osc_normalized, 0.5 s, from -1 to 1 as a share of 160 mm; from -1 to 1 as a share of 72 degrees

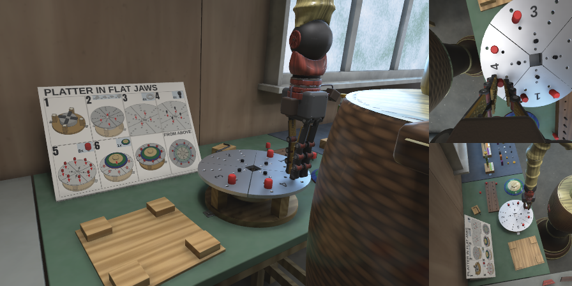R 369 -36 943, -1 0 -100, 100 0 -1, 16. Camera -98 412 1202, 85 -43 -32, -44 -90 3

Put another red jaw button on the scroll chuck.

[-0.003, 0.000, -0.024, 0.000, 0.000, 0.000, 0.57]
